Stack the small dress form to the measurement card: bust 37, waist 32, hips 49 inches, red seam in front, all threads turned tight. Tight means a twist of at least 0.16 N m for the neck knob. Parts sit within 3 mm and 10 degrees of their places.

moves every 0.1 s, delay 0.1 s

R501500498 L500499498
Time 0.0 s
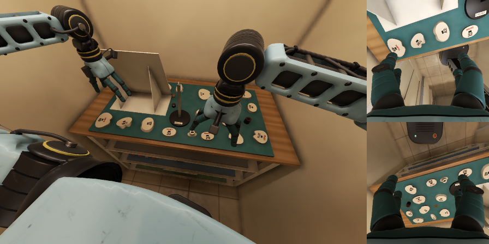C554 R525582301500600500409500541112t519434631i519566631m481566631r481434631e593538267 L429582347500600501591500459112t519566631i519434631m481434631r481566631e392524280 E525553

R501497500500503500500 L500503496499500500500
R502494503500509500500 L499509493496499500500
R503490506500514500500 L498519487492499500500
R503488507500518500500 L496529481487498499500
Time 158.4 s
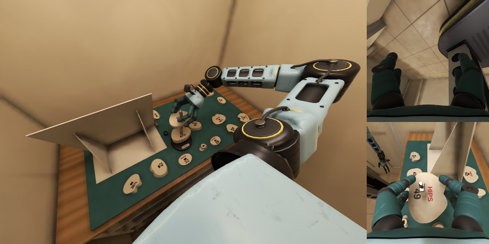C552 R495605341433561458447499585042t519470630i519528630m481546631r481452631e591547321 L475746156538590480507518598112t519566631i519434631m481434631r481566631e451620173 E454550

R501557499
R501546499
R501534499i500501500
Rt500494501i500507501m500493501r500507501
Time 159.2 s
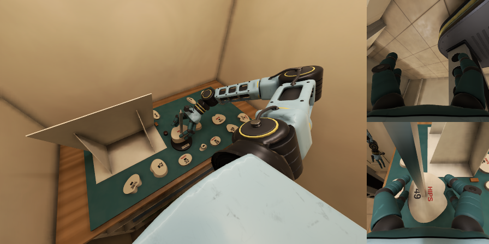C552 R496629341433561458447500585081t519450632i519547632m481551631r481448631e585554327 L475746156538590480507519598112t519566631i519434631m481434631r481566631e451620173 E454550

hold
Rr500499500
hold
R504495502
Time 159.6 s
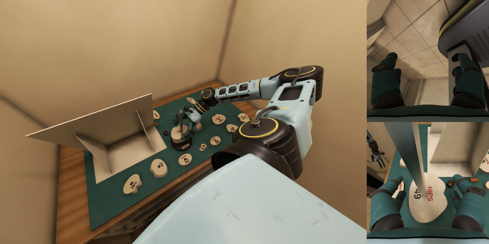C552 R496629341433562458447500585095t519444632i519556632m481556631r481444631e585554327 L475746156538590480507519598112t519566631i519434631m481434631r481566631e451620173 E454550

R513487507
R524477514t500501500i500498500m500497500r500503500
R535467520t500505500i500492501m500491501r500509501
R539458522t500501500i500499500m500498500r500502500
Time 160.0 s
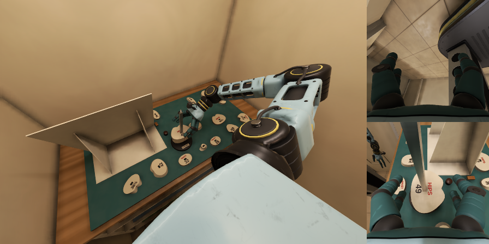C552 R500625344433562459447500585094t519445632i519555632m481555631r481445631e587552325 L475746155538590480507519598112t519566631i519434631m481434631r481566631e451620173 E454550

R535451520t500505501i500493501m500493501r500507501
R528452516t500499499i500503499m500503499r500497499
R521459512t500499499
R514471508
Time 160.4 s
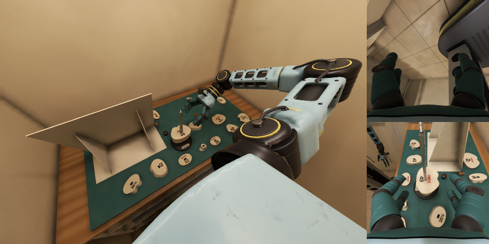C552 R512609351433562459447500585089t519447631i519552632m481552631r481448631e592545318 L475746156538590480507519598112t519566631i519434631m481434631r481566631e451620173 E454550

R507483504
hold
Rm500501500
R500499499
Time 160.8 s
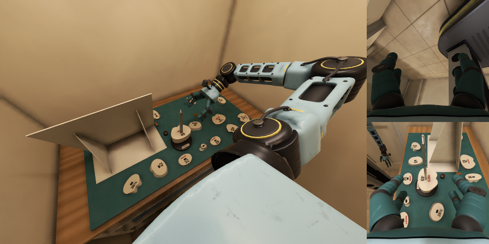C552 R514605352433562459447500585092t519446631i519554631m481554631r481446631e593544317 L475746156538590480507519598112t519566631i519434631m481434631r481566631e451620173 E454550

hold
B500499501
B497492508
B491479522
B486465538
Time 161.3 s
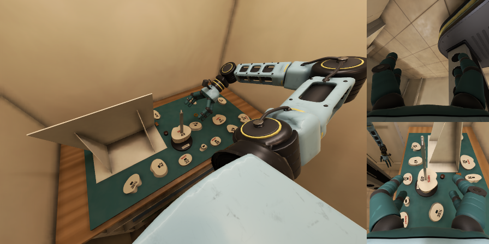C551 R515604352433562459447500585092t519446631i519554631m481554631r481446631e594544317 L476746156539590480507518598112t519566631i519434631m481434631r481566631e451620174 E454550

B482454549
B480448555
B480448555
B482453550
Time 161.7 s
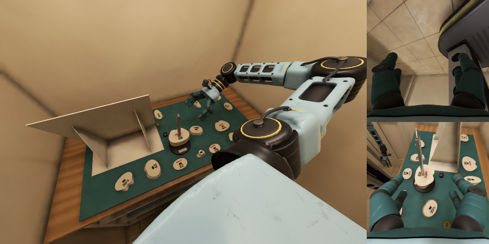C552 R514605352433561458447500585092t519446631i519554631m481554631r481446631e592544317 L474745156538590480507518598112t519566631i519434631m481434631r481566631e450620173 E454550

B486464539
B491477525
B496490512
B493491512
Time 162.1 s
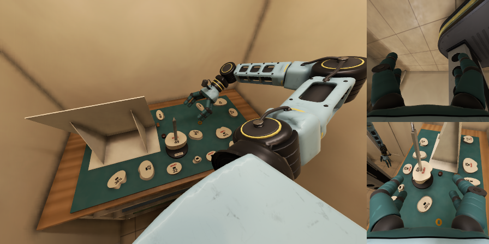C552 R513605351433561458447500585092t519446631i519554631m481554631r481446631e591544316 L473745155538590480507519598112t519566631i519434631m481434631r481566631e449620172 E454550

B485482524
B475468539
B468458550
B465453555
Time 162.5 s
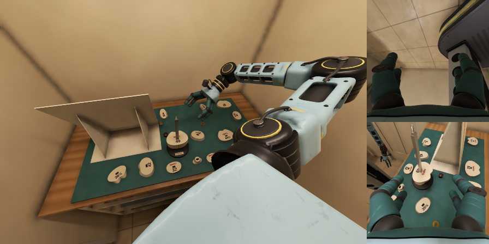C551 R515604352433562459447500585092t519446631i519554631m481554631r481446631e595544318 L476746156539590480507518598112t519566631i519434631m481434631r481566631e453620174 E454550

B466454555
B470460548
B477471537
B487483521
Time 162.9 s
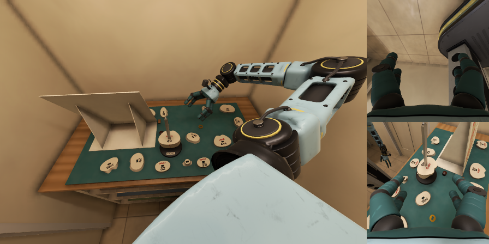C552 R513605352433561458447500585092t519446631i519554631m481554631r481446631e590544316 L474745155538590480507519598112t519566631i519434631m481434631r481566631e447620174 E454550

hold
hold
hold
hold
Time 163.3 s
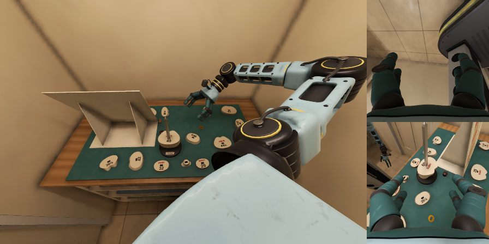C552 R514605352433562458447500585092t519446631i519554631m481554631r481446631e594544317 L475746155539590480507518598112t519566631i519434631m481434631r481566631e452620173 E454550

hold
hold
hold
hold
